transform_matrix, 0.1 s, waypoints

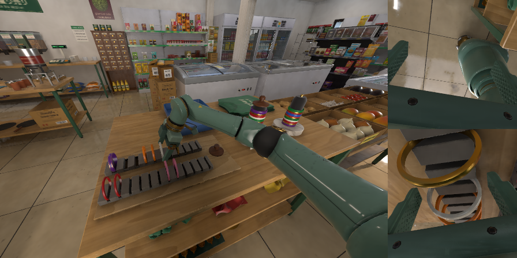R 641 -43 46, 11 43 -90, -99 -2 -13, 87. L 433 378 230, -1 0 -100, 0 -100 0, 110. Base. Head -20 34. Camera 220 -30 420, 78 -28 -56, -34 -94 0
right matrix: 0.077 -0.991 0.108 0.641 -0.903 -0.024 0.428 -0.043 -0.422 -0.130 -0.897 0.046; gripper: 0.087
left matrix: 1.000 0.001 -0.008 0.433 0.001 -1.000 -0.002 0.378 -0.008 0.002 -1.000 0.230; gripper: 0.110
base: 0.000 0.000 0.000
head: -0.343 0.591

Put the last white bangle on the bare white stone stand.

right matrix: 0.076 -0.992 0.103 0.642 -0.908 -0.025 0.419 -0.043 -0.413 -0.125 -0.902 0.045; gripper: 0.064
left matrix: 1.000 0.001 -0.001 0.433 0.001 -1.000 0.000 0.379 -0.001 0.000 -1.000 0.230
head: -0.330 0.592
